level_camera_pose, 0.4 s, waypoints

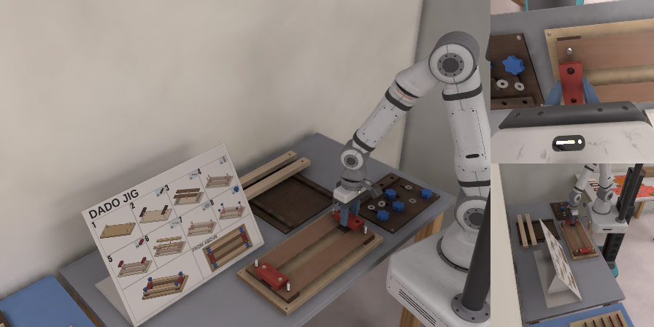R 269 1013 1235, 0 100 1, -74 0 -67, 37. Base. Camera 1922, -2 55 84, 100 4 0
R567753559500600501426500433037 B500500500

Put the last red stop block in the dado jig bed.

R568756559500600500426500433000
